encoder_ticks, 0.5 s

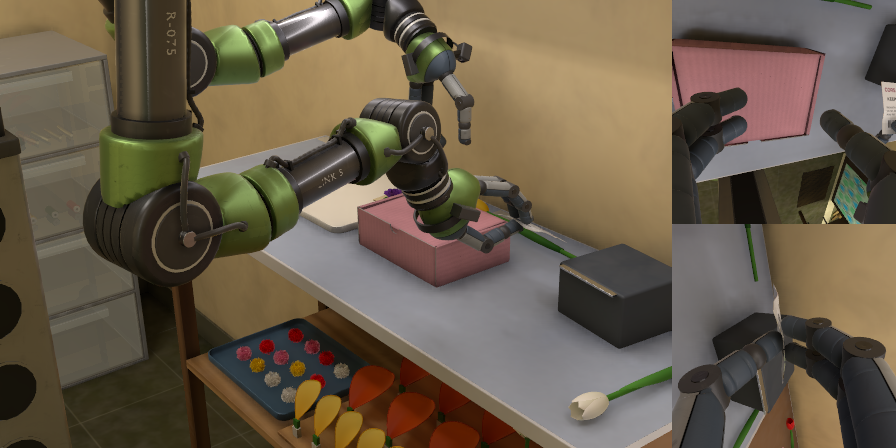R joints -9 -15 112 -7 -72 15, 534 -197 133, 91 -10 -41, 41 -4 91, 0, tips 0 -8 145, 12 6 147, -12 6 147. L joints -7 23 80 59 -90 102, 604 14 178, 2 -34 -94, -3 -94 34, 55, tips 0 36 145, 12 -35 147, -12 -36 147. Torso joints 715. Base. Camera -326 -1044 651, 52 76 -40, 81 -58 -4
1948,1873,3325,1968,1232,2224,0,0,-8,145,12,6,147,-12,6,147,1968,2307,2957,2722,1022,3212,55,0,36,145,12,-35,147,-12,-36,147,715,0,0,2048

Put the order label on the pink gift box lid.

1686,1966,3232,1880,1195,2444,0,0,-5,144,12,3,145,-12,3,145,1968,2307,2958,2722,1022,3212,55,0,37,145,12,-35,147,-12,-35,147,715,0,0,2048
